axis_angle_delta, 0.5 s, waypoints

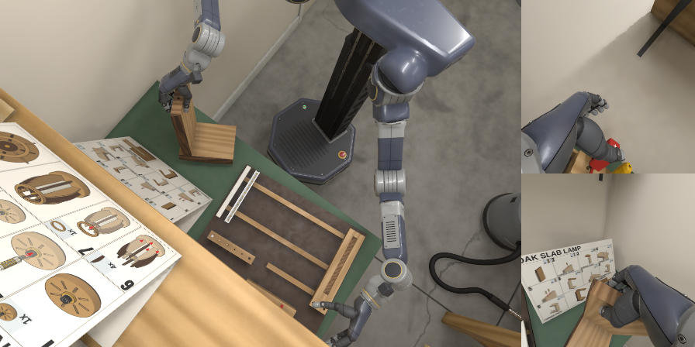R 591 -111 1180, 24 35 -91, 84 -55 1, 22, tips 13 27 124, 21 65 126, 4 64 125, -13 63 121, -28 61 109. L 609 604 1176, 83 -50 -26, -52 -85 -4, 83, tips 15 2 124, 21 -96 125, 4 -96 125, -13 -96 121, -28 -97 106. Base. Camera 632 376 2103, -14 -20 -97, -82 57 0

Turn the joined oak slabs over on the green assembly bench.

right position: 0.3 0.1 0.4; rotation: 0.01 0.03 -1.00 10.7; gripper: 0.7; thumb: 1.0 4.5 -2.4; index: -0.1 -2.5 -1.1; middle: 0.1 -1.2 -0.5; ring: 0.0 -0.6 -0.1; little: 0.1 -0.2 0.0
left position: -0.1 0.1 0.0; rotation: -0.68 -0.73 -0.09 0.1; gripper: 8.4; thumb: 0.0 0.0 0.0; index: 0.0 0.0 0.0; middle: 0.0 0.0 0.0; little: 0.0 0.0 0.0
base: 0.0 0.0 0.0
